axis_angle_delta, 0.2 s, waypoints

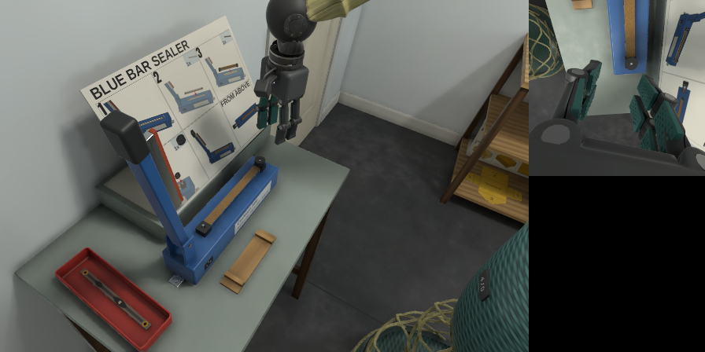R 681 -105 209, 1 0 -100, 89 -46 0, 50. Camera 503 452 657, 23 -66 -72, -91 -40 8

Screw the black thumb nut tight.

position: -0.7 0.1 1.6; rotation: 0.00 0.01 1.00 5.8
